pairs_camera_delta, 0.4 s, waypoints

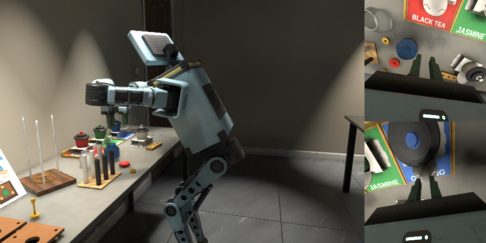R -396 12 1988, 0 98 22, 29 -21 93, 22. L -397 24 1591, 1 98 22, 28 -21 94, 22. Base. Camera 533, -1 -98 -21

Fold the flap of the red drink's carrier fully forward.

R: position x=+42 y=-52 z=-25 rotation rx=-0.1 ry=+0.1 rz=-0.7 | L: position x=+0 y=+0 z=+0
